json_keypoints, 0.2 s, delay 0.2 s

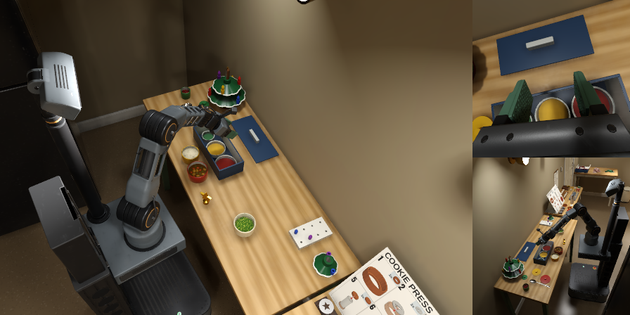R 578 212 159, 70 -13 -70, -19 -98 0, 60. Base. Camera -65 -694 1397, 37 49 -79, 84 -54 6
{"arm": {"points": [494.2, 228.0, 243.2, 585.5, 251.8, 158.9, 570.4, 173.0, 158.6]}, "base": [0.0, 0.0, 0.000]}

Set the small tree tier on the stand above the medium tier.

{"arm": {"points": [493.9, 228.3, 243.6, 585.2, 252.0, 159.4, 570.1, 173.2, 159.0]}, "base": [57.8, -3.5, -0.128]}
